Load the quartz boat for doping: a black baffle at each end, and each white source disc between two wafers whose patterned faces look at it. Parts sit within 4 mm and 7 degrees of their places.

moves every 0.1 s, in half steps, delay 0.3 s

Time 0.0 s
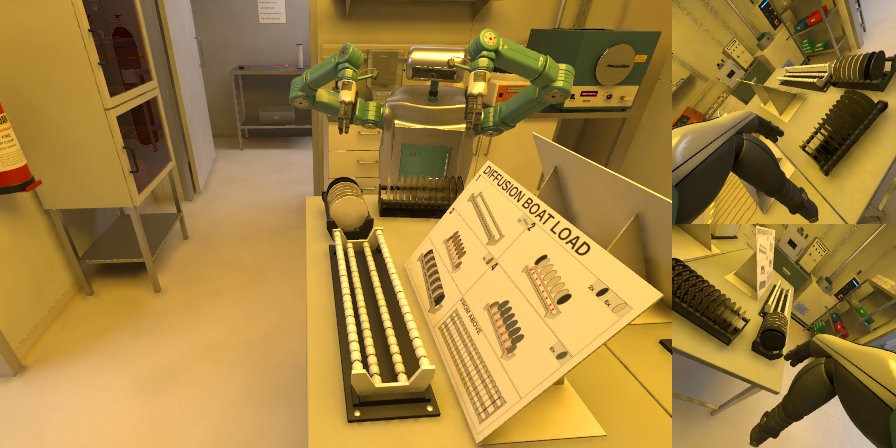C530 R511574545500600500479500402096t515488623i521606624m504606625e468561613 L600563517500600500521500598096t515512623i521394624m504394625e673541547

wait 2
R500502500
L500502500
Re499494504 Le501496501
Re500490506 Le503492503
R500500500e499490507 Le503490503
Re499492507 Le504492501
Re499490507 Le504490501
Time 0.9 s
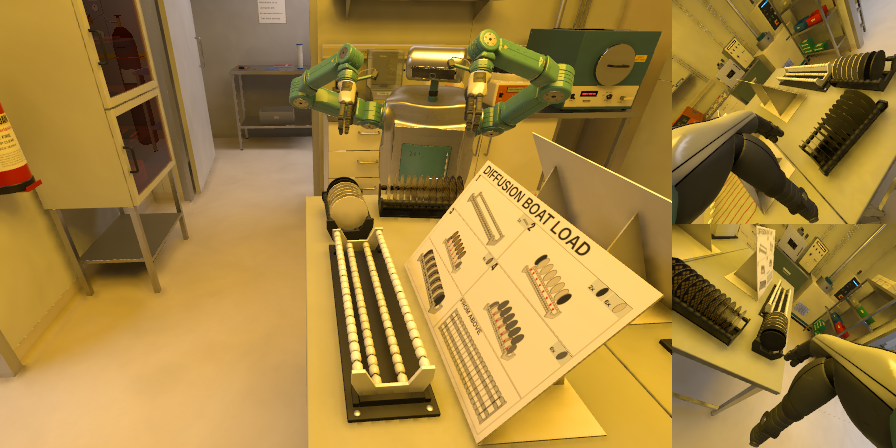C530 R511574545500600500479500402096t515488623i521606624m504606625e468560613 L600563516500600500520500598096t515512623i521394624m504394625e673540547

Re500488508 Le504490501
Re499486510 Le504488504
Re499486510 Le504486504
Re500484511 Le504484504
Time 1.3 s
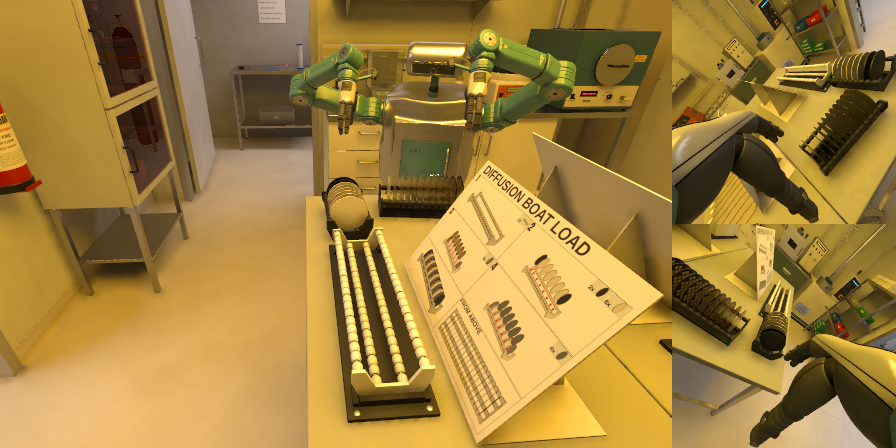C530 R511574545500600500479500402096t515488623i521606624m504606625e468557615 L600563517500600500520500598096t515512623i521394624m504394625e674538548

Re499480513 L500502500e506484503
R500502500e499480513 Le506482503
R500502500e499478513 Le506480506
Re499478513 Le506482506
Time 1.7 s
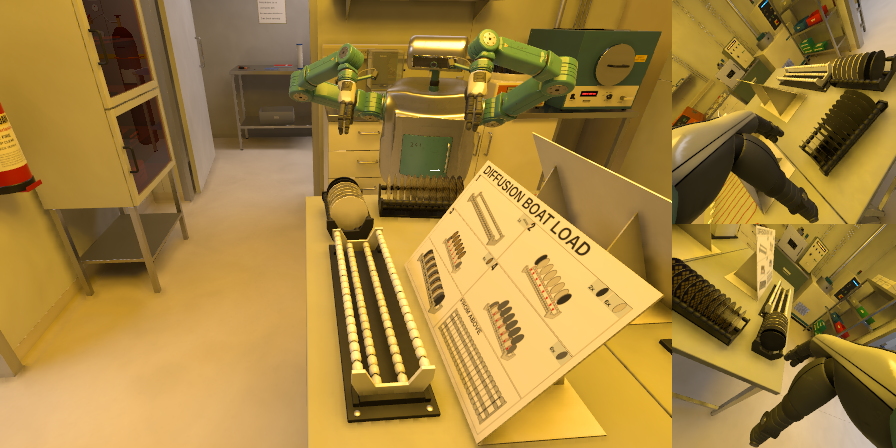C530 R511574545500600500479500402096t515488623i521606624m504606625e468554617 L600563517500600500520500598096t515512623i521394624m504394625e675535548

Re502476513 Le506480506
Re502474513 Le506478506
Re502474513 Le506476506
Re502472513 Le506476506
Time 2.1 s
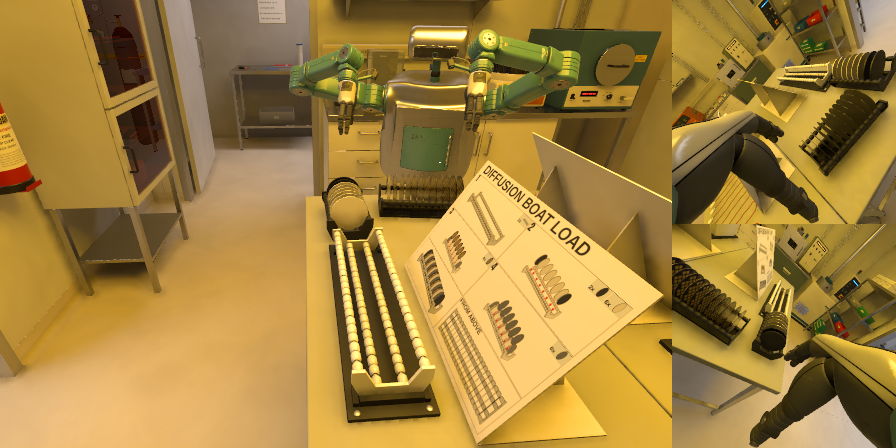C530 R511575545500600500479500402096t515488623i521606624m504606625e468549620 L599563516500600500520500598096t515512623i521394624m504394625e676530550

Re502470513 Le503476506
Re500472511 Le503476506
Re502470510 Le503474506
Re502468510 Le503474506
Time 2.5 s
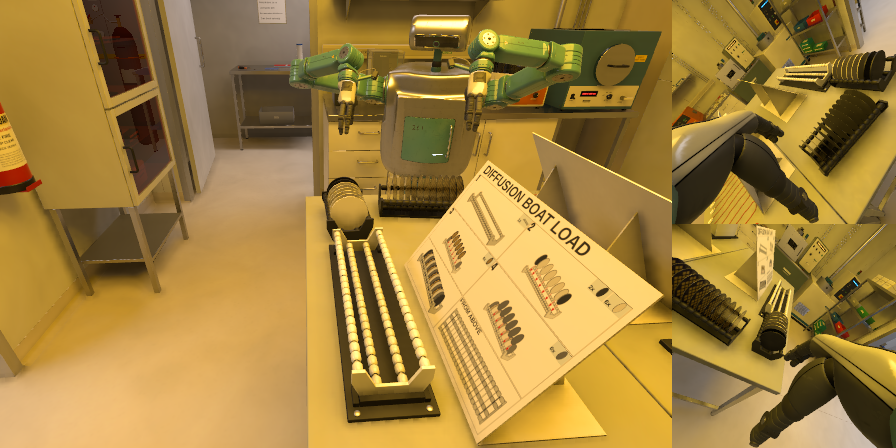C530 R511574545500600500479500402096t515488623i521606624m504606625e468542623 L600563517500600500520500598096t515512623i521394624m504394625e677525551

Re502466510 Le503474506
Re503466508 Le503474506
Re501468507 Le501474504
Re503468506 Le500474506
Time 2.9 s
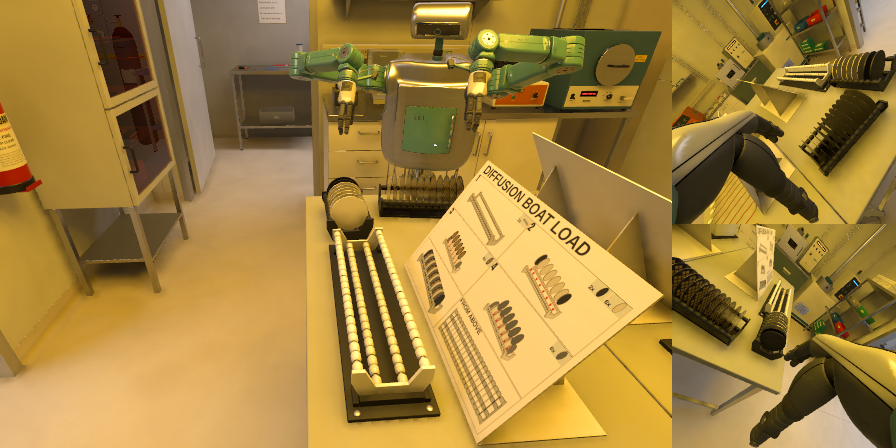C530 R511574545500600500479500402096t515488623i521606624m504606625e468535625 L600563517500600500520500598096t515512623i521394624m504394625e678519552

Re503472506 Le501478504
Re501474504 Le500480503
Re503470503 Le499476504
Re503472503 Le500480503
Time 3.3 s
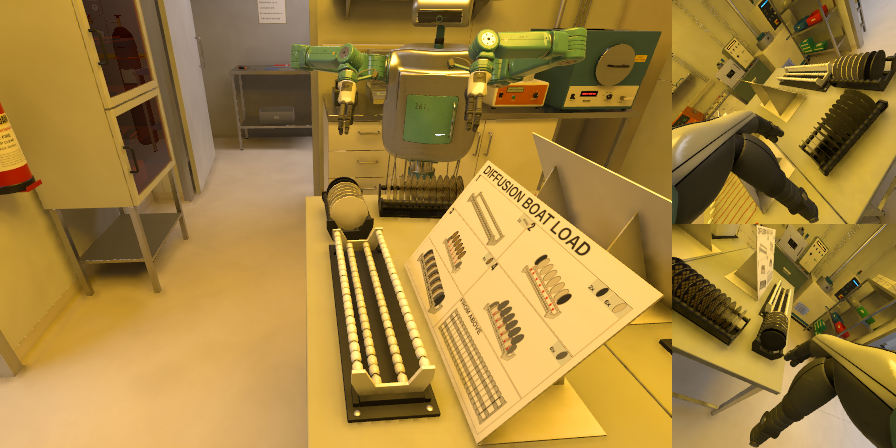C530 R511575545500600500479500402096t515488623i521606624m504606625e469529626 L600563516500600500520500598096t515512623i521394624m504394625e678514553

Re503472503 Le500480503
Re504468501 Le499474504
Re504468501 Le499476504
Re503472500 Le500478503
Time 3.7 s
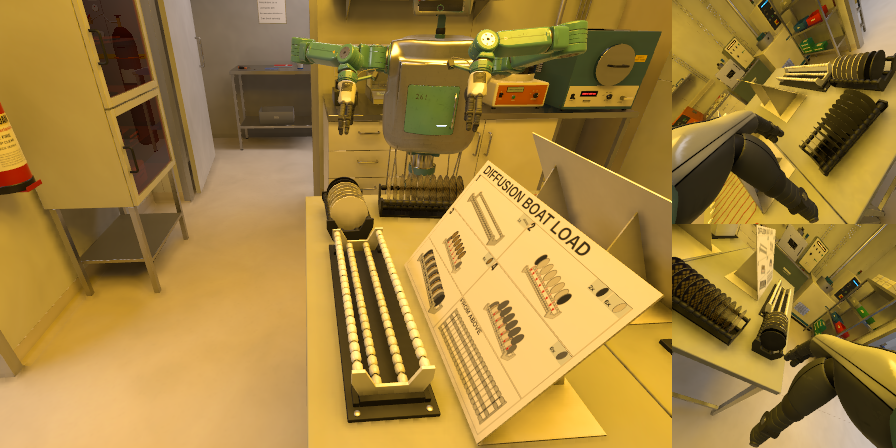C530 R511575545500600500479500402096t515488623i521606624m504606625e470522627 L599563516500600500520500598096t515512623i521394624m504394625e677509554

Re503474500 Le500478503
Re504472499 Le497480503
Re504474499 L501500501e497482503
Re504476499 Le497482503
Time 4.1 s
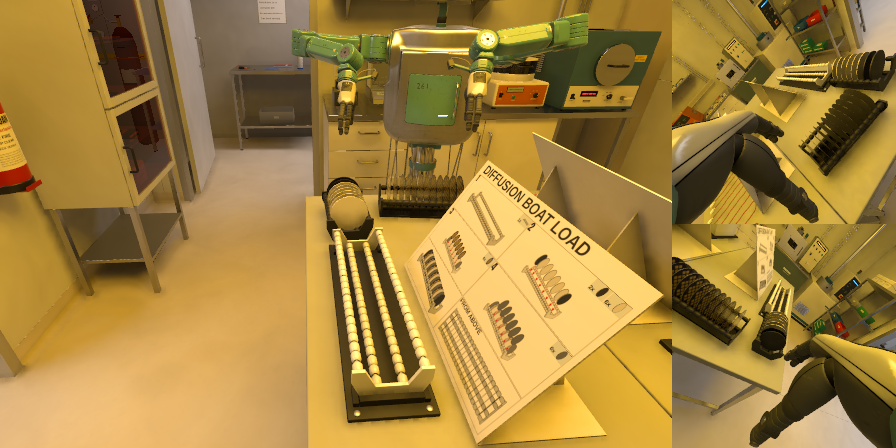C530 R511575545500600500479500402096t515488623i521606624m504606625e470516627 L599563516500600500520500598096t515512623i521394624m504394625e676504555

Re504474499 Le496480501
Re506470497 Le494478503
Re507470496 L500500500e494476503
Re507470496 Le494476503
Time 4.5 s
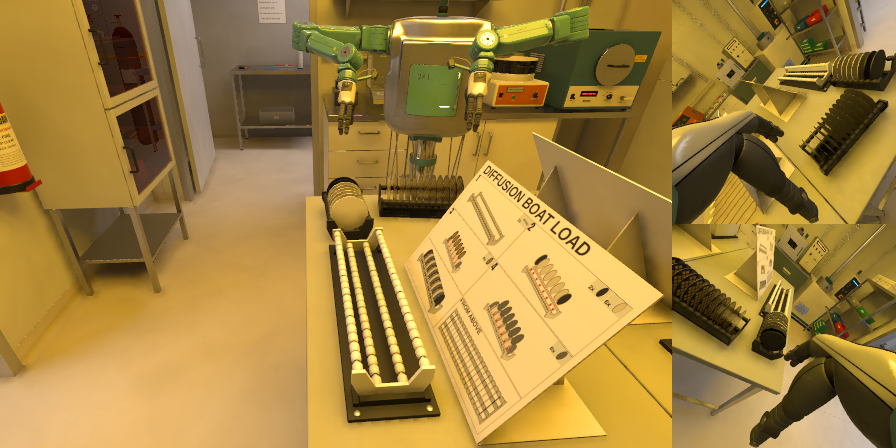C530 R511575545500600500479500402096t515488623i521606624m504606625e471510626 L600563516500600500520500598096t515512623i521394624m504394625e676500555

Re506470494 Le494478503
R501498501e504474496 L500498500e496482504
Re506478497 Le496484501
Re506478494 Le494482503
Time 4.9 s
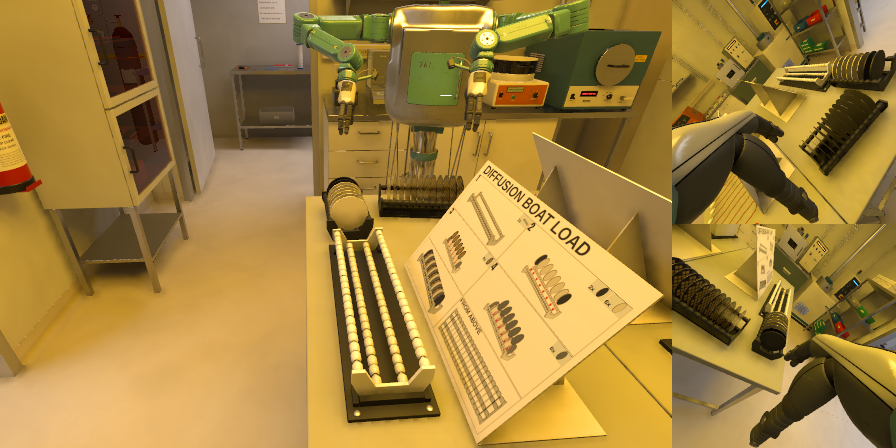C530 R511575545500600500479500402096t515488623i521606624m504606625e473504625 L600563517500600500520500598096t515512623i521394624m504394625e674495556

Re506480494 Le494484503
Re504484496 Le496488501
Re504484496 Le496488501
Re504486496 Le496490501
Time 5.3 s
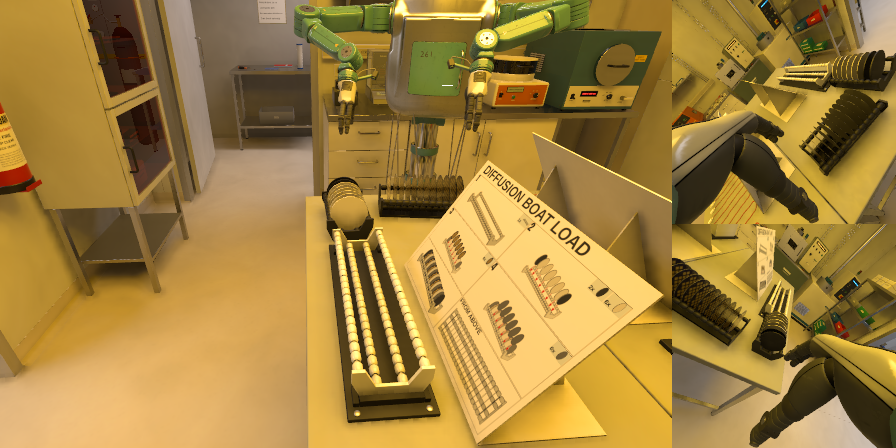C530 R511574546500600500479500402096t515488623i521606624m504606625e474499624 L600563517500600500520500598096t515512623i521394624m504394625e673491556

Re504486496 Le496488501
Re504488499 Le496490501
hold
R500498500e503490497 Le497492500
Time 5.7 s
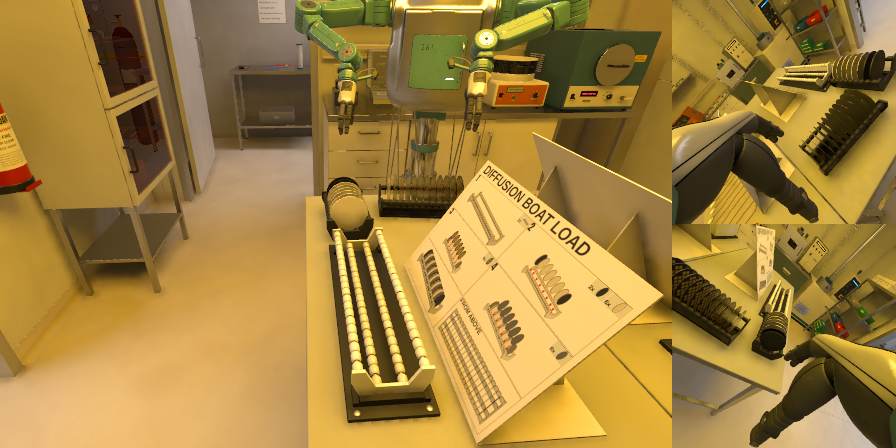C530 R511574545500600500479500402096t515488623i521606624m504606625e475496623 L600563517500600500520500598096t515512623i521394624m504394625e672489556

Re503490497 Le497492500
hold
Re501496499 L500498500e499496501
hold
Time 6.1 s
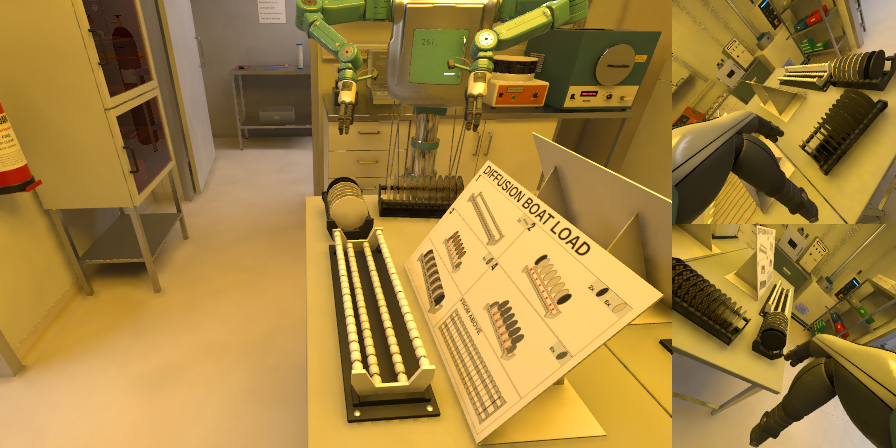C530 R511574546500600500479500402096t515488623i521606624m504606625e476494622 L600563517500600500520500598096t515512623i521394624m504394625e671487557

hold
hold
hold
hold
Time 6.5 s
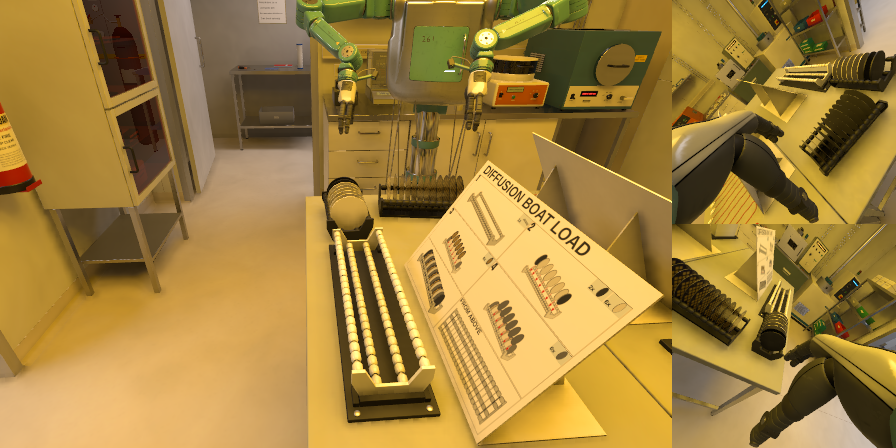C530 R511574545500600500479500402096t515488623i521606624m504606625e476493622 L599563517500600500520500598096t515512623i521394624m504394625e671487557

B501498500
B504494500
B506489499
B509484499
L497500500 B511479499
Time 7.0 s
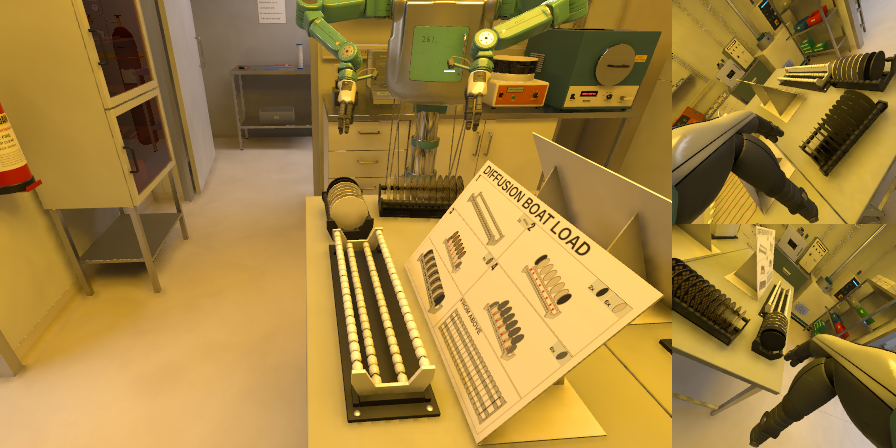C530 R510574545500600500479500402096t515488623i521606624m504606625e475493621 L599563516500600500520500598096t515512623i521394624m504394625e670487556

B514475499
B516472498
B518468498
B520464498
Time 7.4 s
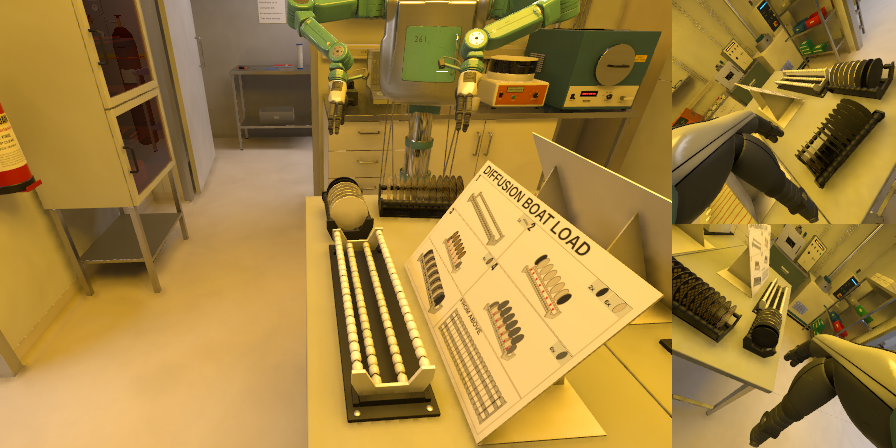C530 R500574543500600500479500402096t515488623i521606624m504606625e465493619 L588563513500600500521500598096t515512623i521394624m504394625e660487553

B523460498
B525457498
B526454498
B527451497
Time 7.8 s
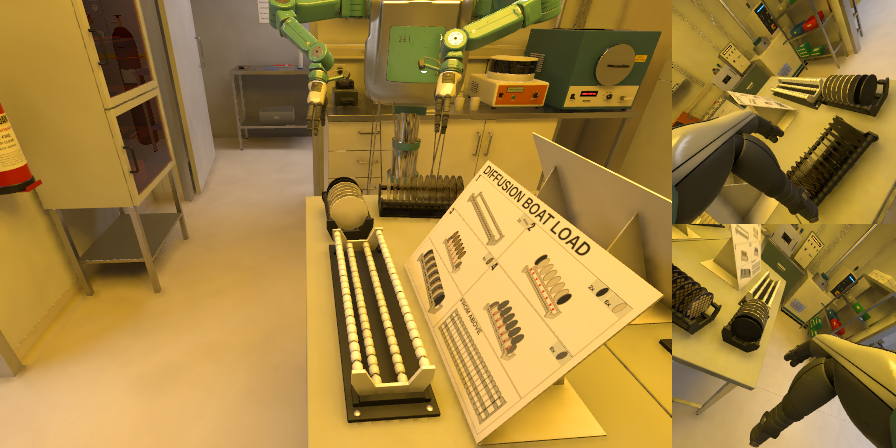C530 R482574538500600500478500402096t515488623i521606624m504606625e447493614 L570563508500600500521500598096t515512623i521394624m504394625e642487547

B529448497
B530446497
B532443497
B533441497
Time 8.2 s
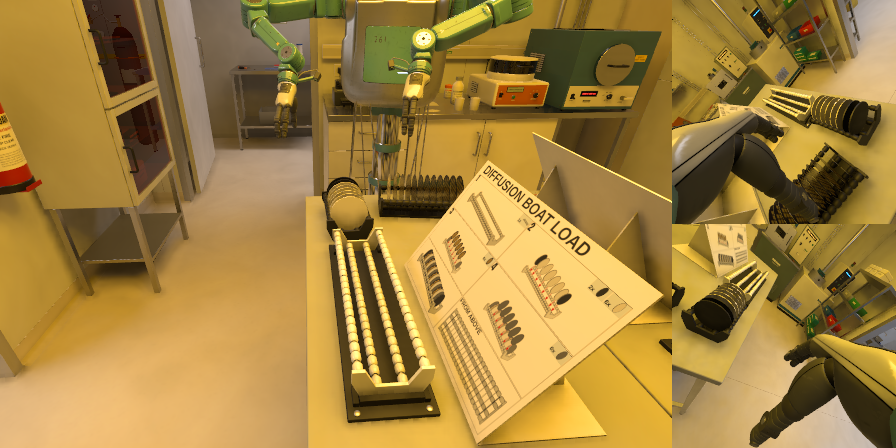C530 R457574531500600500478500403096t515488623i521606624m504606625e423493608 L545563501500600500522500598096t515512623i521394624m504394625e617487539

B534440497
B534439497
B534439497
B535438497
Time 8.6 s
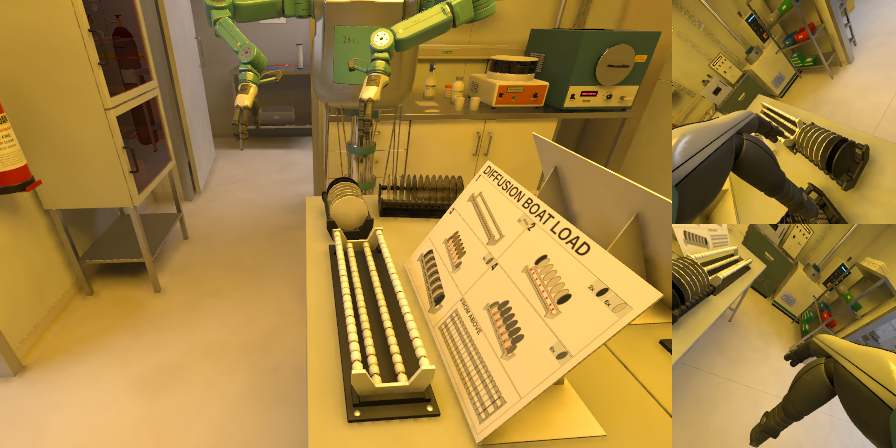C530 R427574523500600500477500403096t515488623i521606624m504606625e394493601 L514563492500600500523500597096t515512623i521394624m504394625e587487530

B535437496
B535437496
B535438497
B535439497
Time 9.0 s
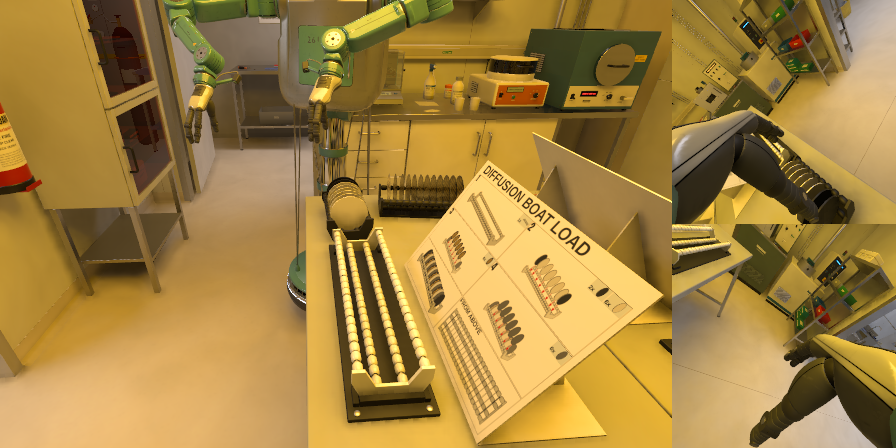C530 R395574516500600500476500403096t515488623i521606624m504606625e362493593 L482563483500600500524500597096t515512623i521394624m504394625e555487521

B534440497
B533441497
B532442497
B531445497
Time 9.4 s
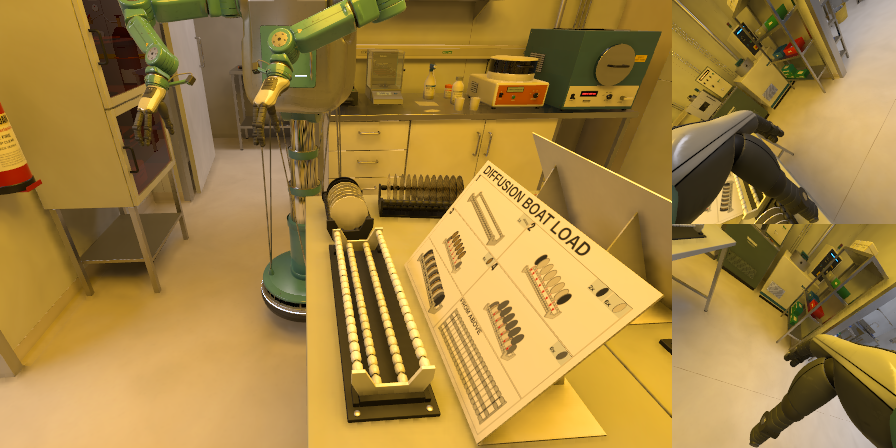C530 R363574508500600500475500403096t515488623i521606624m504606625e331493586 L450563475500600500525500597096t515512623i521394624m504394625e523487512

B530447497
B528450497
B526453498
B525456498
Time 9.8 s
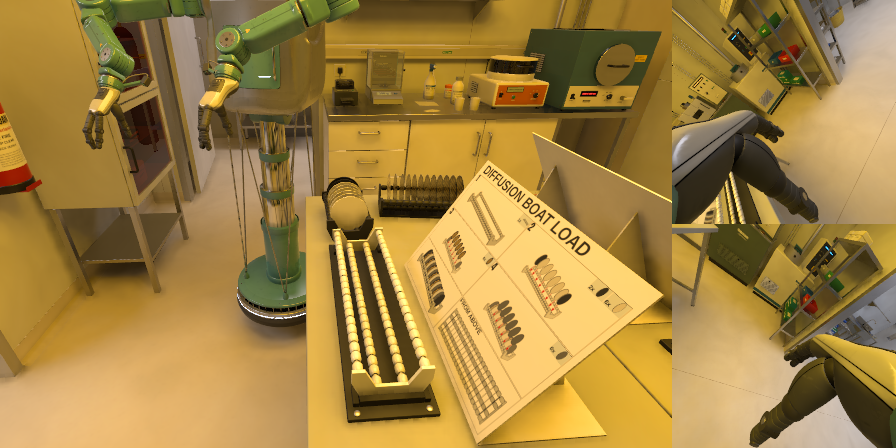C530 R334574502500600500474500403096t515488623i521606624m504606625e303493580 L420563468500600500526500597096t515512623i521394624m504394625e494487504

B523458498
B521462498
B519466498
B517470498
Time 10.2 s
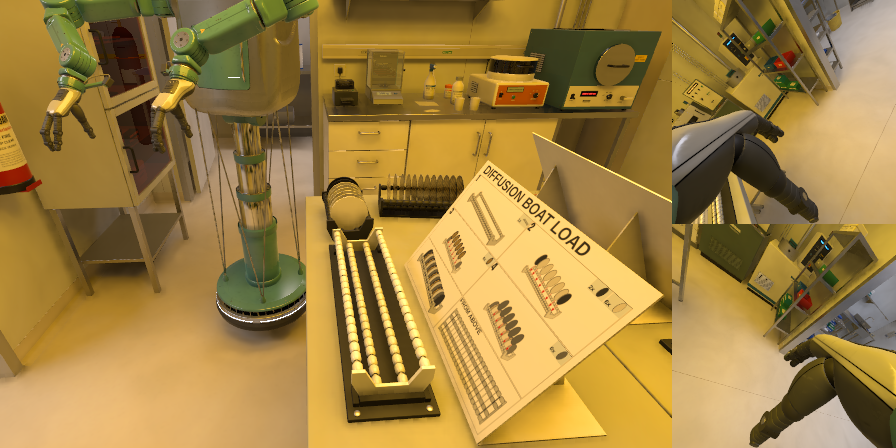C530 R310574497500600500473500404096t515488623i521606624m504606625e281493576 L397563462500600500527500596096t515512623i521394624m504394625e471487498

B515474498
B512479499
B510483499
B507487499
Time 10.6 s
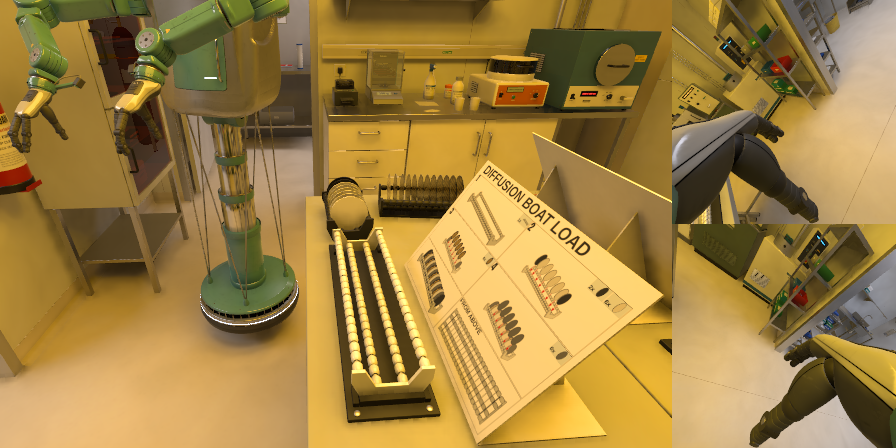C530 R294574494500600500473500404096t515488623i521606624m504606625e265493573 L381563459500600500527500596096t515512623i521394624m504394625e455487494

B504492500
B502496500
B503499503
B508500510
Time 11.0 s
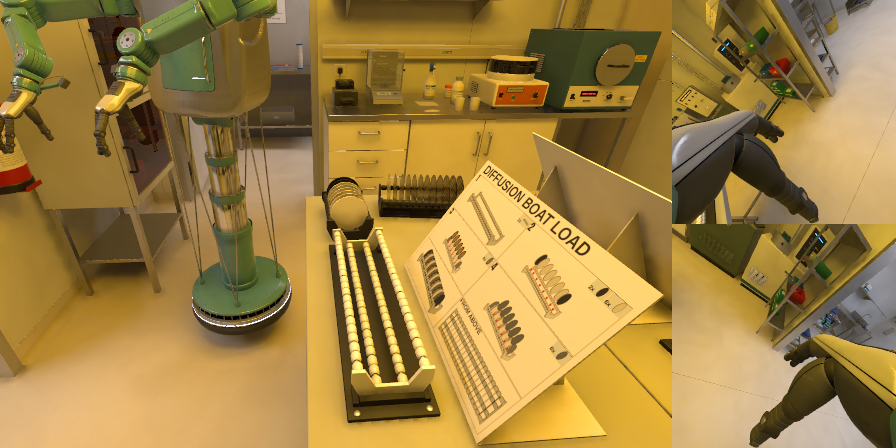C530 R287574492500600500472500404096t515488623i521606624m504606625e258493571 L374563457500600500527500596096t515512623i521394624m504394625e448487492

B516501518
B523501527
B530501536
B536501543
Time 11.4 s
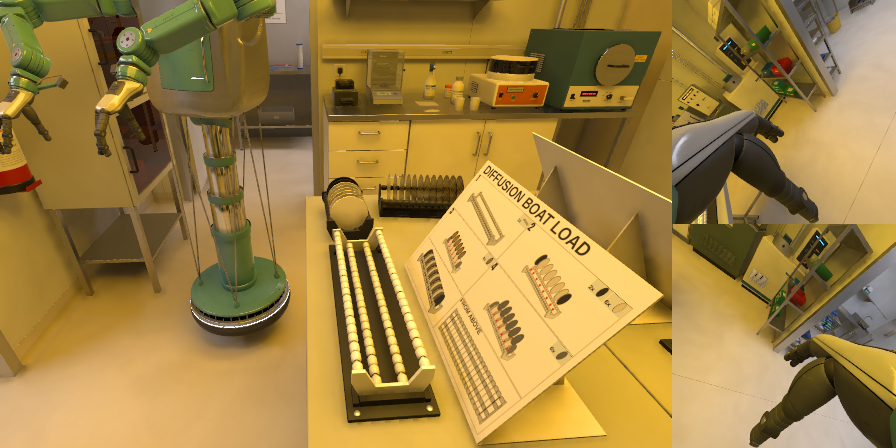C530 R290574487500600500475500403096t515488623i521606624m504606625e258493564 L377562454500600500525500597096t515512623i521394624m504394625e450487490

B542502550
B547502557
B552503563
B556504567
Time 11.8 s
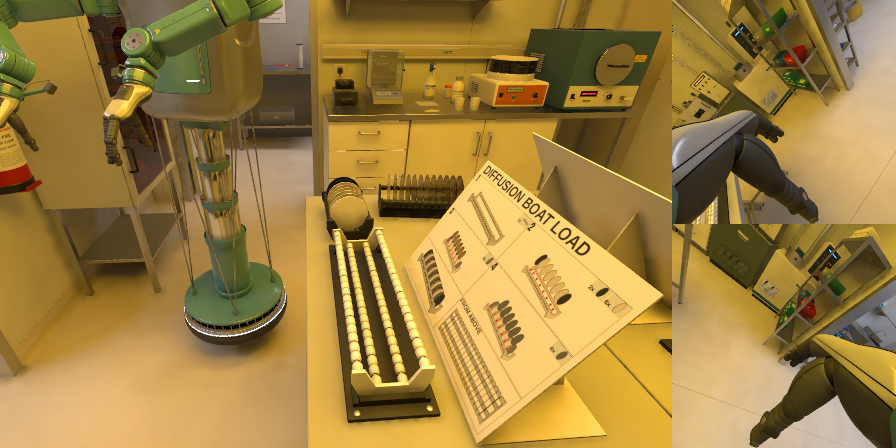C530 R301574459500600500488500401096t515488623i521606624m504606625e259493532 L391562438500600500512500599096t515512623i521394624m504394625e459487484

B559505571
B562505575
B564505578
B565505579
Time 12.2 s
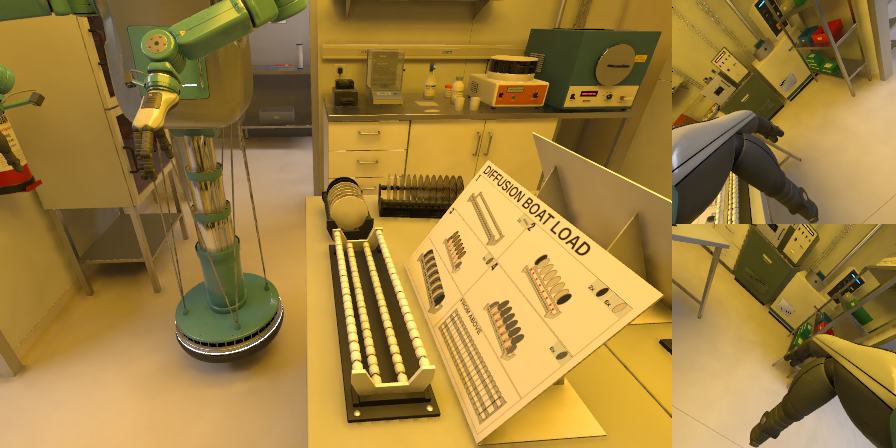C530 R326574419500600500509500400096t515488623i521606624m504606625e270493482 L419563418500600500491500600096t515512623i521394624m504394625e476487477

B566505579
B565505578
B564505577
B562505575
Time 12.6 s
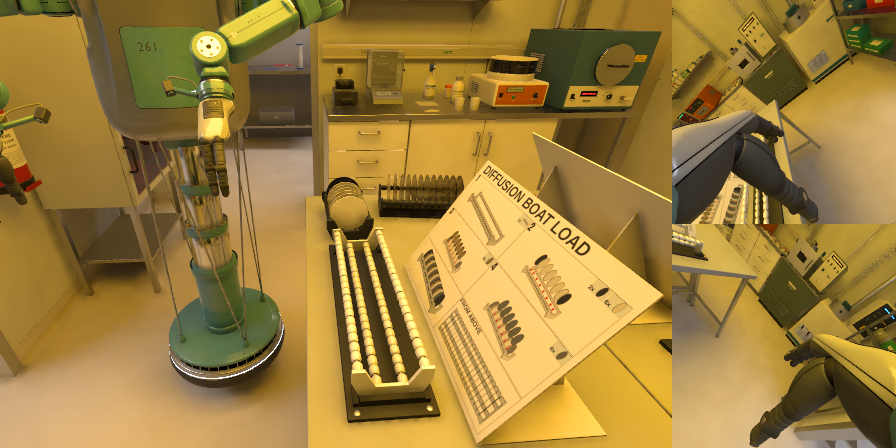C530 R365574380500600500533500406096t515488623i521606624m504606625e296493427 L456563401500600500467500594096t515512623i521394624m504394625e496487473

B559505572
B555504567
B551503562
B547503556
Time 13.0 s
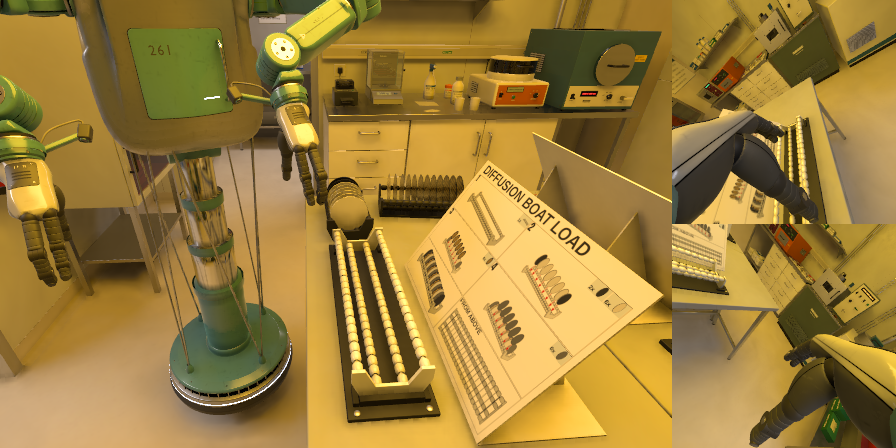C530 R411574353500600500554500416096t515488623i521606624m504606625e332493383 L494563395500600500445500584096t515512623i521394624m504394625e517487474

B541502549
B535501542
B528501535
B522501527
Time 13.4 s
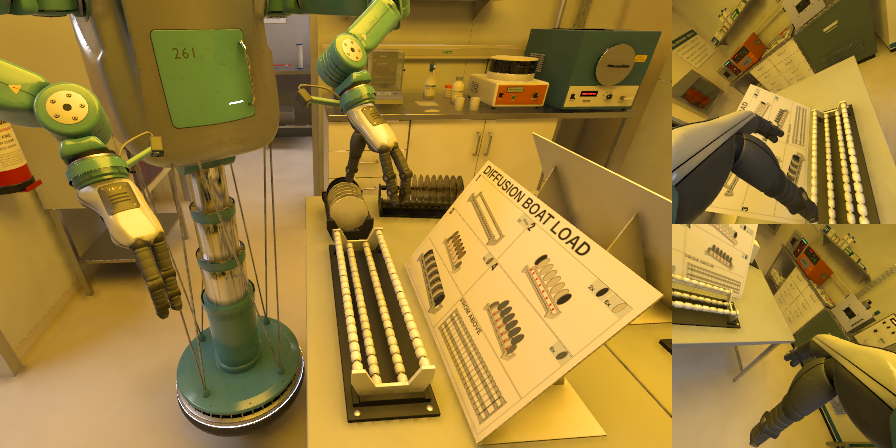C530 R449574340500600500568500427096t515488623i521606624m504606625e366493356 L524563396500600500431500573096t515512623i521394624m504394625e531487478

B515500518
B508500509
hold
hold
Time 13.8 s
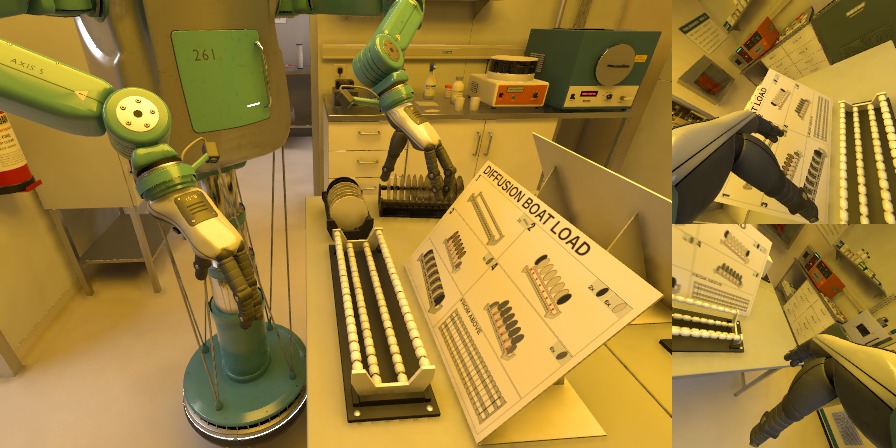C530 R468574337500600500575500433096t515488623i521606624m504606625e384493344 L538563399500600500425500566096t515512623i521394624m504394625e538487481

hold
hold
hold
hold
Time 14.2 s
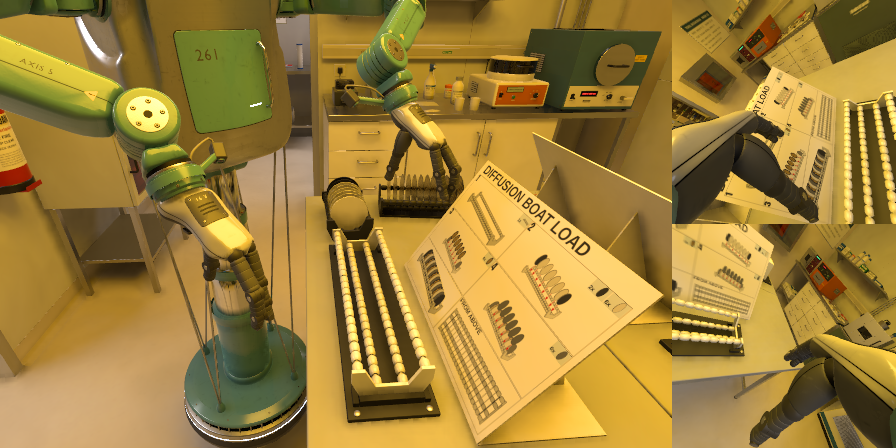C530 R469574337500600500575500434096t515488623i521606624m504606625e385493344 L538563399500600500425500566096t515512623i521394624m504394625e539487481

hold
hold
Le503530511
Le503558520
